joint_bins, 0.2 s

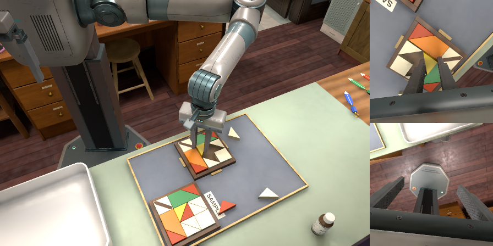R joints 109 11 -72 121 -63 98 -65, 362 23 319, 0 0 -100, 0 -100 0, 128. L joints -19 90 9 122 85 -81 12, 403 517 52, 0 0 -100, -36 -93 0, 29. Torso joints 724. Base. Camera 923 447 776, -65 3 -76, 4 100 0

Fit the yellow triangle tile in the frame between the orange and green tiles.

128 128 128 128 128 128 128 255 126 130 127 129 128 132 129 45 128 128 128 128
